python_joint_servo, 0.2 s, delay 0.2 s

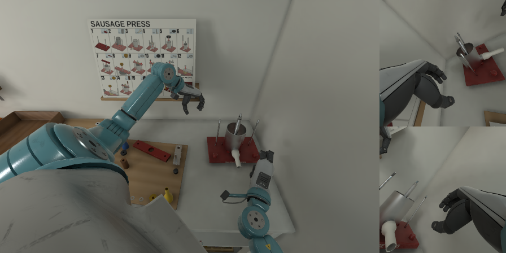R joints 24 -3 -63 81 -76 -44 98, 498 129 157, 77 34 -54, 55 6 83, 40, tips 15 19 124, 21 74 125, 4 74 125. L joints 21 48 11 95 58 -82 -16, 484 465 217, 5 -1 -100, -97 24 -5, 47, tips 15 -16 124, 24 -78 125, 7 -78 125. Torso joints 423. Base. Head 47 42. Camera 91 62 626, 50 54 -67, 74 -68 0
right.servo_j([0.412, -0.046, -1.093, 1.414, -1.321, -0.768, 1.713])
right.gripper.move(0.040)
right.move_thumb(0.015, 0.019, 0.124)
right.move_index(0.021, 0.074, 0.125)
right.move_middle(0.004, 0.074, 0.125)
left.servo_j([0.373, 0.833, 0.197, 1.657, 1.020, -1.426, -0.282])
left.gripper.move(0.047)
left.move_thumb(0.015, -0.016, 0.124)
left.move_index(0.024, -0.078, 0.125)
left.move_middle(0.007, -0.078, 0.125)
torso.move(0.423)
base.move(0.000, 0.000, 0.000)
head.move(0.827, 0.739)

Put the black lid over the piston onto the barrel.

right.servo_j([0.411, -0.045, -1.093, 1.413, -1.323, -0.769, 1.715])
left.servo_j([0.000, 0.836, 0.535, 1.719, 1.151, -1.403, -0.478])
left.gripper.move(0.048)
base.move(0.000, 0.000, 0.001)
